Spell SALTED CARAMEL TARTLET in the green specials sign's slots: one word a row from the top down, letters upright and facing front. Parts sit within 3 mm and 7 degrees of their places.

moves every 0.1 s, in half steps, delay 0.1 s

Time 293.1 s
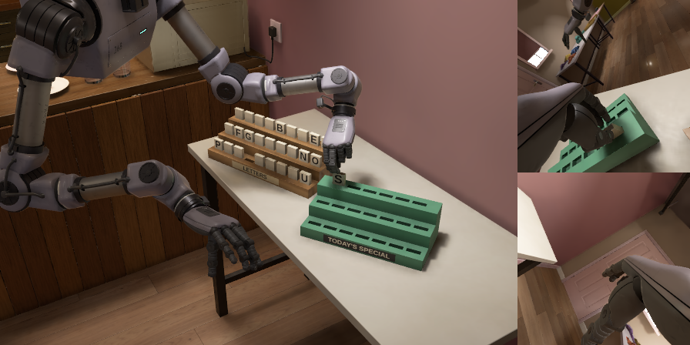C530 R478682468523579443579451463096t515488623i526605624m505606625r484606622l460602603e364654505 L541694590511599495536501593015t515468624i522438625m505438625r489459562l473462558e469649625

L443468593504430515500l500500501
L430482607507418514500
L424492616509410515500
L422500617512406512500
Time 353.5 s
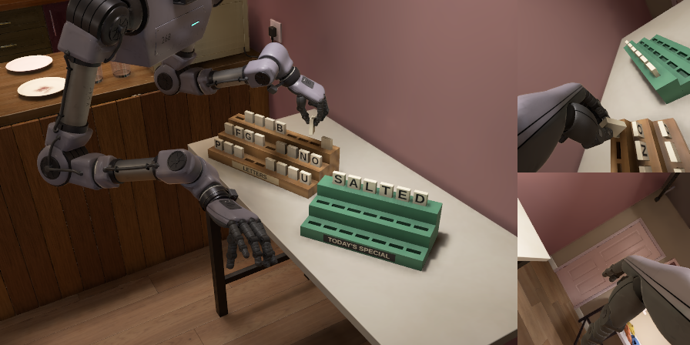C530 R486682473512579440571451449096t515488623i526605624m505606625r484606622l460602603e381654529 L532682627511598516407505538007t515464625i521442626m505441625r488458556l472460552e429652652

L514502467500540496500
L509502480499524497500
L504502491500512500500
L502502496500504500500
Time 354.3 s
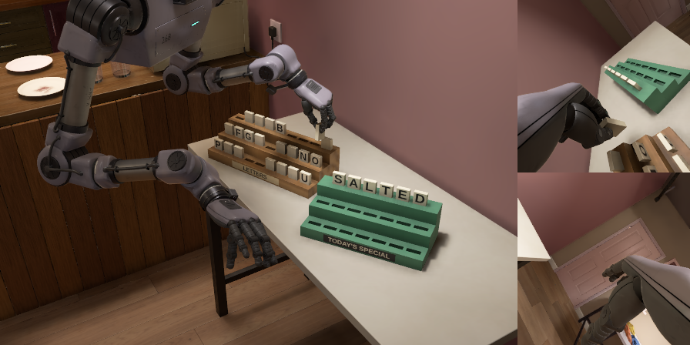C530 R486682473512579440571451449096t515488623i526605624m505606625r484606622l460602603e380654529 L535682621518598512420507560007t515464625i521442626m505441625r488458556l472460552e433653654

B481483496
B469474493
B463468492
B465470492
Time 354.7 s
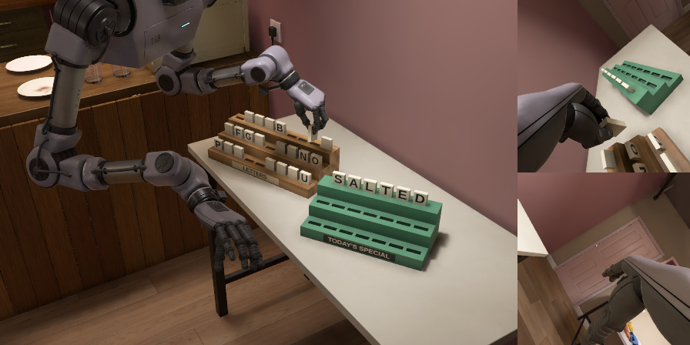C530 R473682469511579440570451448096t515488623i526605624m505606625r484606622l460602603e366654527 L524682617518598512421507561007t515464625i521442626m505441625r488458556l472460552e420653651

B473477494
B486489497
hold
hold
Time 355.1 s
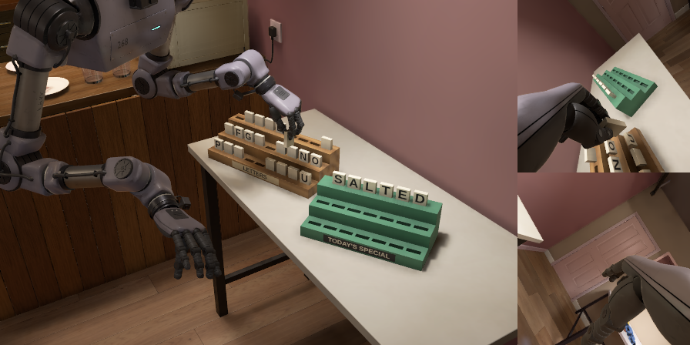C530 R458683466510579440569451448096t515488623i526605624m505606625r484606622l460602603e356654525 L511682613518598512422507562007t515464625i521442626m505441625r488458556l472460552e411653649

hold
hold
hold
hold
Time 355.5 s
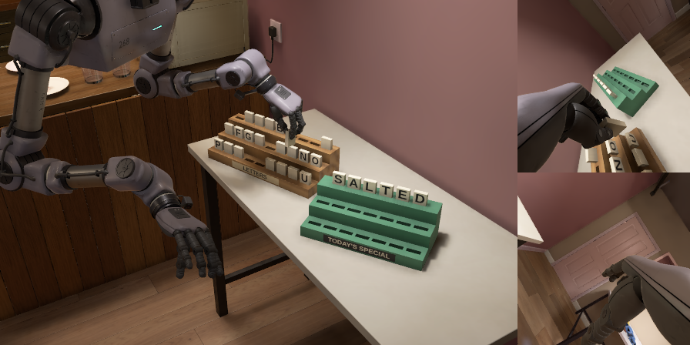C530 R460682466511579440569451448096t515488623i526605624m505606625r484606622l460602603e356654525 L513682613518598512422507562007t515464625i521442626m505441625r488458556l472460552e412653649

L503500493501508498500
L506500485502518496500
L513500471505534493500
L519500456508550492500
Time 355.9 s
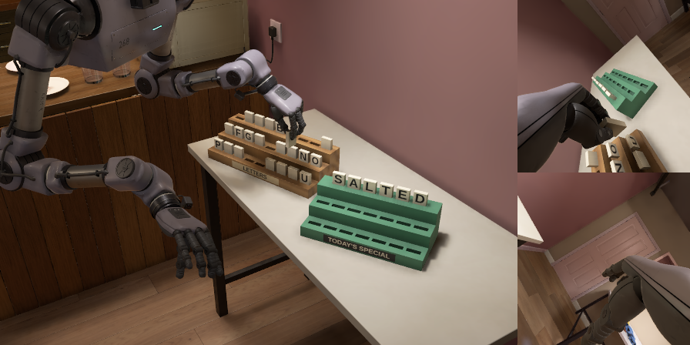C530 R460682466511579440569451448096t515488623i526605624m505606625r484606622l460602603e356654525 L514682611521597511428508568007t515464625i521442626m505441625r488458556l472460552e414654649

L527504437512570488500
L533510427515584485500
L535528419521590481500
L535544417527592479500
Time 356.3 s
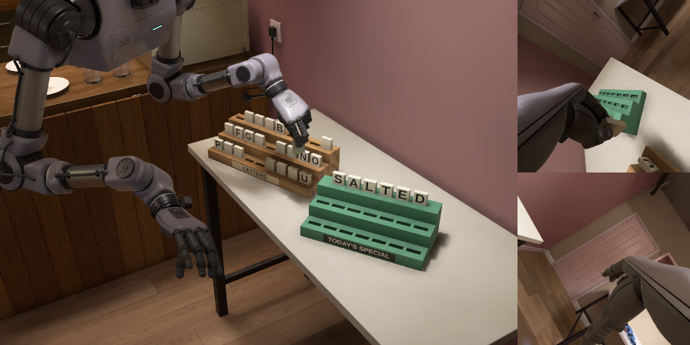C530 R460682466511579440569451448096t515488623i526605624m505606625r484606622l460602603e356654526 L520683598535594506471504596007t515464625i521442626m505441625r488458556l472460552e428658644

L534562415529590478500
L533568423531582478500
L527566437528568479500
L520560454525552482500
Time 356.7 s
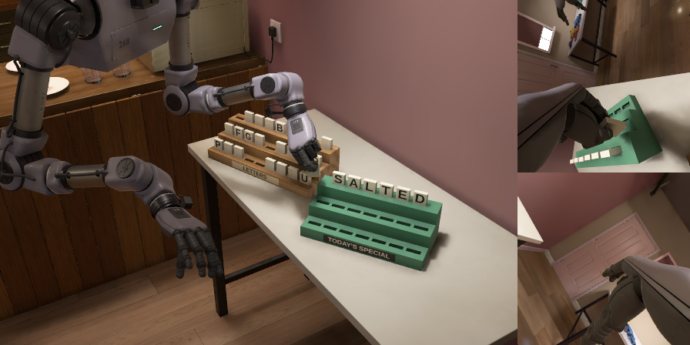C530 R460682466511579439569451448096t515488623i526605624m505606625r484606622l460602603e356654526 L527696581551586499530483594007t515464625i521442626m505441625r488458556l472460552e439660626

L511548470518534488500t502489497i499509497m500504499r500499500l500499499
L507536479509520493500
L505520489503510497500
L503512497
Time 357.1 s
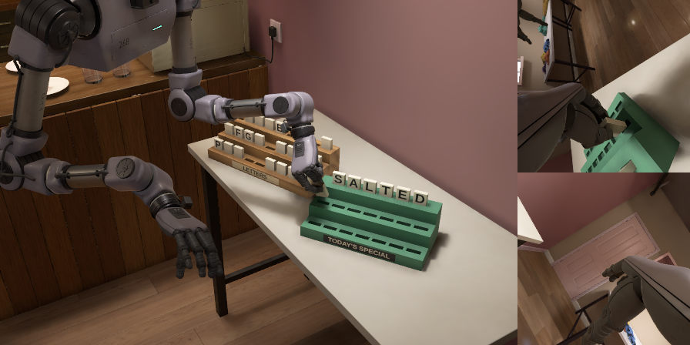C530 R460682466511579440569451448096t515488623i526605624m505606625r484606622l460602603e356654525 L530705575556582496548471583007t515465625i521443626m505442625r488457556l472460551e442659619

L503504499
hold
hold
hold
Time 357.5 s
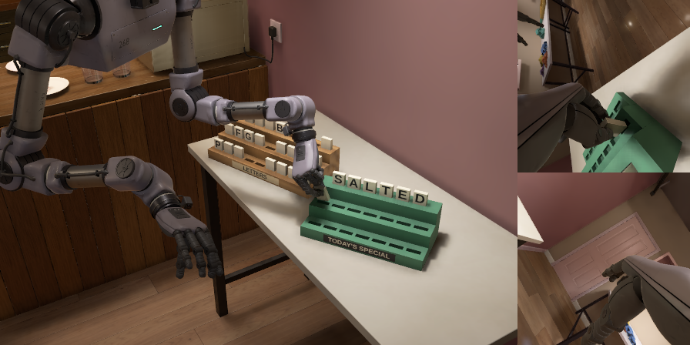C530 R460682466511579440569451447096t515488623i526605624m505606625r484606622l460602603e356654525 L530706574557582496549470582007t515465625i521443626m505442625r488457556l472460551e442659619

L500508500496498500500
L500514500492496499500
L496514500494496499500
L492508499
L494504498497500503500
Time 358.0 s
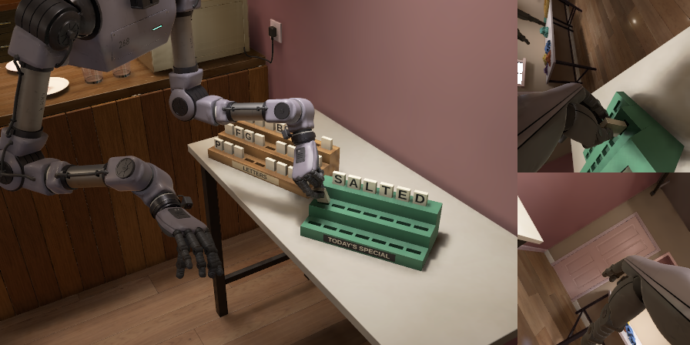C530 R460683466511579440569451447096t515488623i526605624m505606625r484606622l460602603e356654525 L530708574557582494547473584007t515465625i521443626m505442625r488457556l472460551e441660621

L497502501497498507500
L507506505492496518500
L515510506488496528500
L522512509488496534500
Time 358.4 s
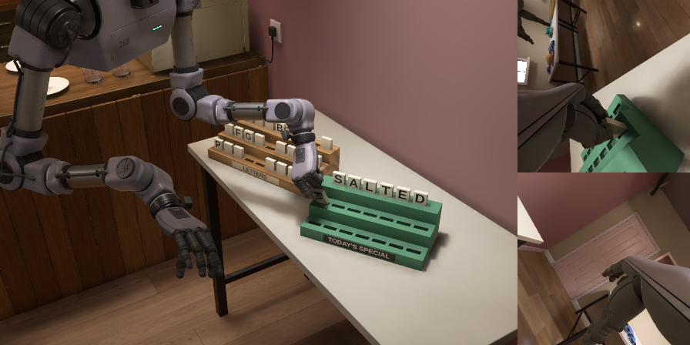C530 R460682466511579440569451448096t515488623i526605624m505606625r484606622l460602603e356654525 L530709574550586492547481586007t515465625i521443626m505441626r488457556l472460551e447660625

L520512509490496533500
L511508505495498522500
hold
hold
